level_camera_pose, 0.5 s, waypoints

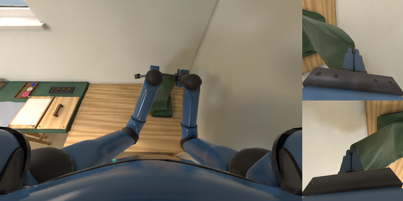R 165 489 501, -8 60 79, -6 79 -61, 6. L 15 476 515, 1 61 79, 12 -79 60, 6. Base. Head 0 57. Camera 1755, 0 84 54, 100 0 0
R541622375492560579494579439006 L504619379501561579512421560006 B500500500 E500500

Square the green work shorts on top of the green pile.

R541627380492560580494579439003 L504623383501562578512422561004
